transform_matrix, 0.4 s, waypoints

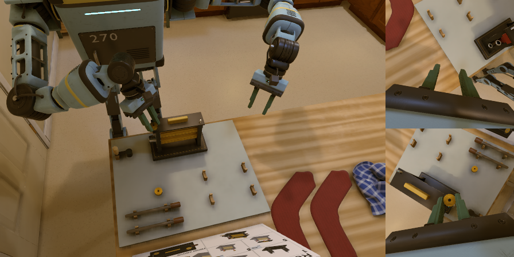R 444 64 190, 32 29 -90, 67 -74 0, 25. L 437 436 179, 29 -30 -91, -71 -71 1, 44. Base. Camera 971 38 872, -57 17 -80, 24 97 4
right matrix: 0.669 0.668 0.325 0.444 0.600 -0.744 0.294 0.064 0.438 -0.001 -0.899 0.190; gripper: 0.025
left matrix: 0.645 -0.705 0.295 0.437 -0.638 -0.709 -0.300 0.436 0.421 0.006 -0.907 0.179; gripper: 0.044
base: 0.000 0.000 0.000

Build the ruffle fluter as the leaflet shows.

right matrix: 0.637 0.705 0.311 0.399 0.635 -0.709 0.307 0.075 0.437 0.001 -0.899 0.194; gripper: 0.000
left matrix: 0.645 -0.705 0.295 0.437 -0.638 -0.709 -0.300 0.435 0.421 0.005 -0.907 0.179
